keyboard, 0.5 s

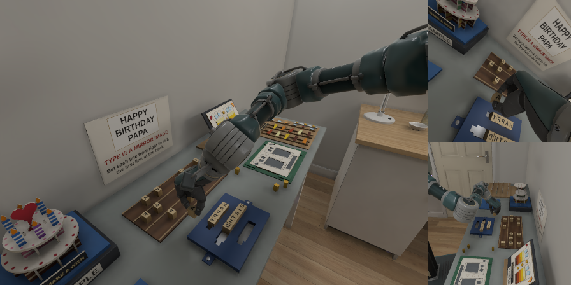R -49 401 370, 7 100 -6, -82 9 57, 8, tips 15 31 124, 15 64 125, 7 45 63, -10 42 56, -22 41 51. Base. Camera 1284, 0 49 87, 100 -1 0

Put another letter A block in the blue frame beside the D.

> d66 f22 s21 k1 q1 l2 x8
